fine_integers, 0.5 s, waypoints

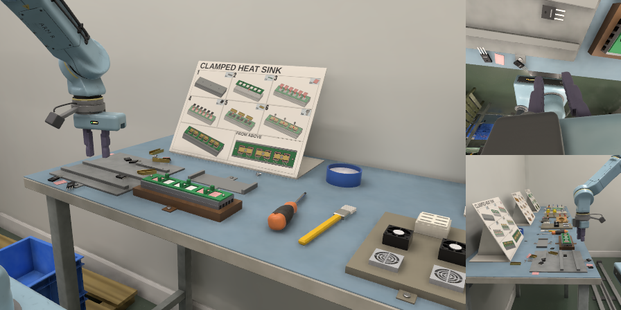R 397 88 87, 0 0 -100, 34 -94 0, 27. Base. Camera -156 -639 335, 81 52 -28, 54 -84 2
39674,8831,8682,-30940,-5439,40,2721,0,0,0

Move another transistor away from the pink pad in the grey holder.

37846,19177,7026,-31236,2137,31,2721,-1,-14,0
